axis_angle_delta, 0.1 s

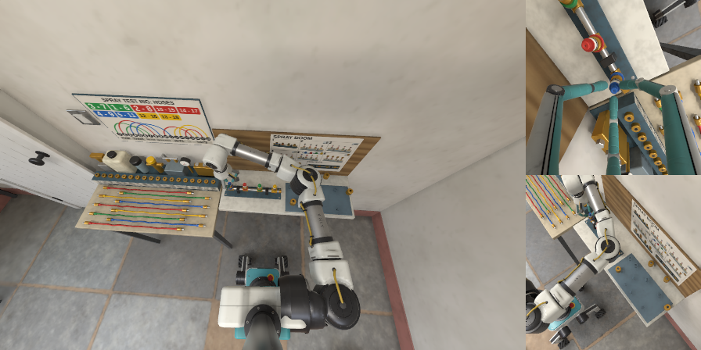R 546 184 111, 13 -1 -99, -45 89 -6, 22, tips 0 -17 200, 15 8 199, -15 9 199. Base. Camera 125 -1 981, 47 1 -88, 1 -100 0

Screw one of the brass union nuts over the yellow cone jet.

position: -0.6 -0.4 1.9; rotation: 0.04 0.04 1.00 1.5; gripper: 3.0; thumb: 0.0 -0.6 0.0; index: 0.4 0.3 0.0; middle: -0.5 0.3 0.0
base: 0.0 0.0 0.0
